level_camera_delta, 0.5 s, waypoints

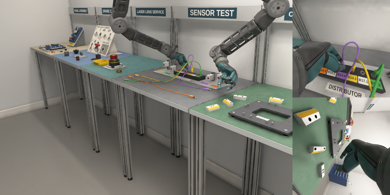R 353 442 1318, -50 59 -63, 78 0 -62, 15, tips 15 26 124, 15 68 125, 7 43 74, -10 40 66. L 249 470 1876, 52 83 -20, -42 4 -91, 0, tips 15 -36 124, 16 -58 127, 7 -45 62, -10 -44 55. Base. Camera 539, -2 34 94, 100 6 0

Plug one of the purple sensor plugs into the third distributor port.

R500500500t500500500i500500500m500500500r500500500 L499503499500500500500t502476490i505526489r500500500 B500500500
